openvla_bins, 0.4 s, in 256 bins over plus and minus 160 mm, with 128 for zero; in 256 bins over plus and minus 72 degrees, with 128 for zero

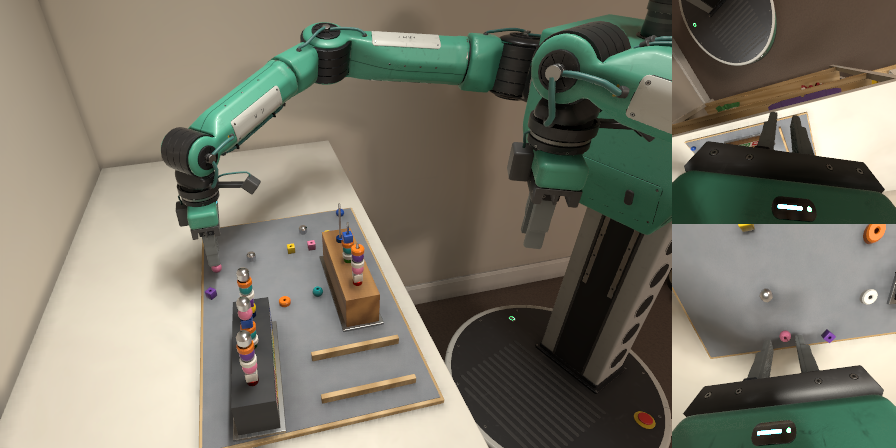R -232 54 867, 2 82 57, 25 55 -80, 34. L 248 10 579, 2 82 57, -22 56 -80, 20. Camera 587, -3 -82 -57

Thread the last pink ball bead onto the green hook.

128 143 136 128 128 128 78 128 128 128 128 128 128 48
